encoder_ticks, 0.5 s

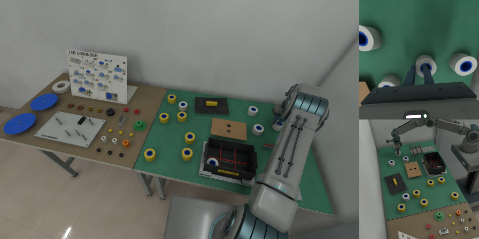R joints 24 69 -4 52 4 59 -24, 682 -294 843, 1 0 -100, -6 -100 0, 20. Torso joints 563. Base. Camera 0 163 1571, 64 11 -76, 17 -99 0
2318,2831,2005,2645,2098,2714,1777,20,563,0,0,2048

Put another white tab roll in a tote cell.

2317,2787,2005,2666,2096,2738,1778,18,563,0,0,2048
